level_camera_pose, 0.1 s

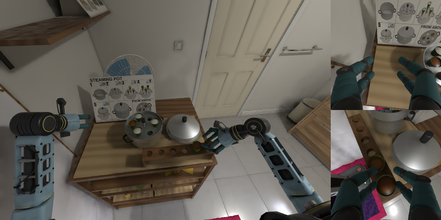R 199 516 321, -58 79 20, 33 0 94, 32, tips 19 -25 130, 19 23 130, -19 28 131, -19 -28 131. L -380 418 360, -13 74 66, 98 0 19, 51, tips 18 34 131, 19 -34 131, -19 -34 131, -19 34 131. Base. Camera 652, 0 69 73, 100 0 0
R550629330442579520533500594032t500500500i500500500m500500500r500500500 L405605340487574566598500519051t500500500i500500500m500500500r500500500 B500500500

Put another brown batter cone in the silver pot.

R550624330442579520533500594038t500497501i500503501m500498501r500501501 L405605340487574566598500519052t500501500
